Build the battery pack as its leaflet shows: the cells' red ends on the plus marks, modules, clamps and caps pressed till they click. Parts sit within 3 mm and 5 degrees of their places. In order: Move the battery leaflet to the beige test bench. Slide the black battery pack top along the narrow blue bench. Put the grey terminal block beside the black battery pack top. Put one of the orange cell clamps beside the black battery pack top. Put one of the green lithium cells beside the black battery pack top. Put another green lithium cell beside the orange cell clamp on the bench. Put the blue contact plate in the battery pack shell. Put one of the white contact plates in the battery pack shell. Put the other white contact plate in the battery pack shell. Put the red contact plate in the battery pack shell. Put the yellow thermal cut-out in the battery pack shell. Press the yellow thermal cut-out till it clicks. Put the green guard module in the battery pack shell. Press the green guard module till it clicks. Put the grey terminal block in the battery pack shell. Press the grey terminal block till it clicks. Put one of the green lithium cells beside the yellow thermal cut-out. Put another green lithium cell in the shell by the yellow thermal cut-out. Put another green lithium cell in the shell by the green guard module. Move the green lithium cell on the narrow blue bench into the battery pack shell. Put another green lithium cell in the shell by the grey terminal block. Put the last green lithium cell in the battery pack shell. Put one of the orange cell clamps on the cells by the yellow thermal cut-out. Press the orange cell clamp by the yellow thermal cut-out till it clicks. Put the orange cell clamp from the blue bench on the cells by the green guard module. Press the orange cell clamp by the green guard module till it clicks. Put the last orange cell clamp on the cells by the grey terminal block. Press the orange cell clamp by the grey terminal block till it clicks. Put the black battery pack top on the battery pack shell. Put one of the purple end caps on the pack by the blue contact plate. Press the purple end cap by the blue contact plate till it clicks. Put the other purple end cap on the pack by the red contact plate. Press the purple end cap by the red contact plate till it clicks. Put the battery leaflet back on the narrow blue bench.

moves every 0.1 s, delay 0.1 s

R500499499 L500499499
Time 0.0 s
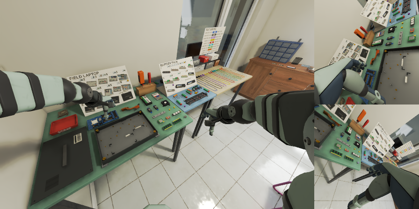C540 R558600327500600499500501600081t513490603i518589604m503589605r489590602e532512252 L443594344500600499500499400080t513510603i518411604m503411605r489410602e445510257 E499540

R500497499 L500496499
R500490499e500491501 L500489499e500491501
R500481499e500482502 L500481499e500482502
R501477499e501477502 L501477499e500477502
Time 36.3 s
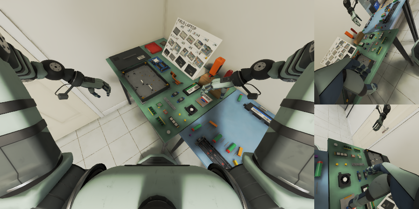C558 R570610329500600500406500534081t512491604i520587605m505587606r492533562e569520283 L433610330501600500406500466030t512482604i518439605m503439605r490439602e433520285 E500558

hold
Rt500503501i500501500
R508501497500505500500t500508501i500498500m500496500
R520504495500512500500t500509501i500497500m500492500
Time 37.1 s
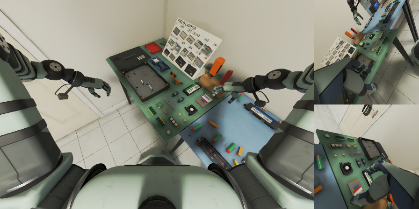C558 R586614326500600499424500565070t513499604i520581606m505582605r492534556e575520281 L433610330501600500406501466030t512482604i518439605m503439605r490439602e433520285 E500558

R559513489500535500500t500501500i500500499m500498500r500499500
R559513489500536500500t500502500i500499500
R558513489500536500500t500496500i500499500m500499500
R558512488500536499500t500497500i500499500
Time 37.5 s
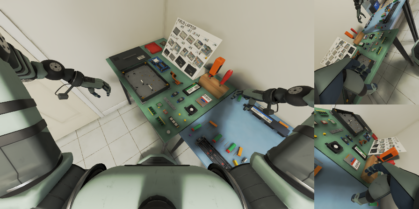C558 R611620322499600500467500594065t513503605i520580605m505580605r492533556e586521276 L433610330500600500406500466030t512482604i518439605m503439605r490439602e433520285 E500558

R558512489500535499500r500501500
R558512489500536499500
R558512489500536500500
R558512489501536500500
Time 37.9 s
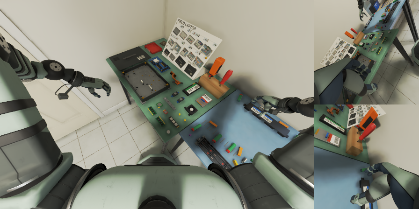C558 R636626317499600500518500598066t512500605i520579605m505579605r492534556e594525274 L433610330500600500406500466030t512482604i518439605m503439605r490439602e433520285 E500558

R558513489501536499500
R557513489500535499500
R554511490500533499500
R549510492500531499500
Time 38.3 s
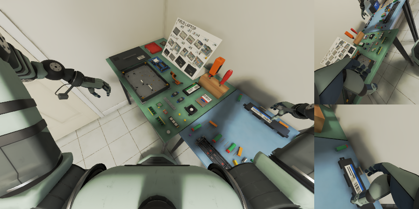C558 R661631313499600500565500576066t512500605i520579605m505579605r492534556e600532274 L433610330500600500406500466030t512482604i518439605m503439605r490439602e433520285 E500558

R534511494500522499500
R515513497500511500500
R503511499
hold
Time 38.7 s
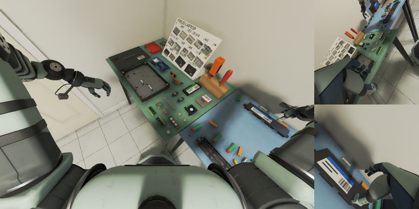C558 R673637310500600501583500557066t512500605i520579605m505579605r492534556e605540276 L432610330500600500406500466030t512482604i518439605m503439605r490439602e433520285 E500558

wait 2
R499499499
hold
R499500501
hold
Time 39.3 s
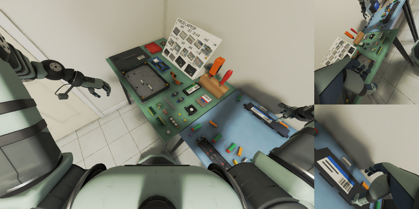C558 R673637311500600501582500557066t512500605i520579605m505579605r492534556e606541276 L433610330500600500406500466030t512482604i518439605m503439605r490439602e433520285 E500558

hold
hold
R498504500
R497511501
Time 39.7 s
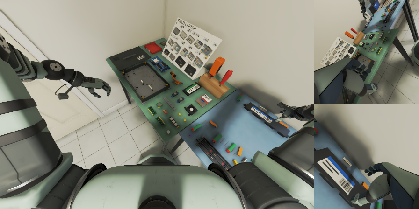C558 R673638311500600500582500557066t512500605i520579605m505579605r492534556e606541277 L433610330500600500406500466030t512482604i518439605m503439605r490439602e433520285 E500558

R497515501
R497514502
R498512501
R498512499
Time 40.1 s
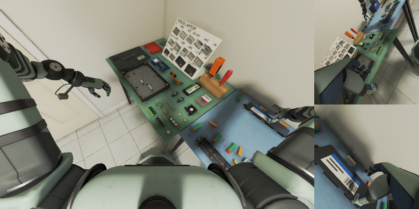C558 R672644312500600500582500557066t512500605i520579605m505579605r492534556e607545278 L433610330500600500406500466030t512482604i518439605m503439605r490439602e433520285 E500558

R499512498500501499500
R499511499
R499511500
R499511500
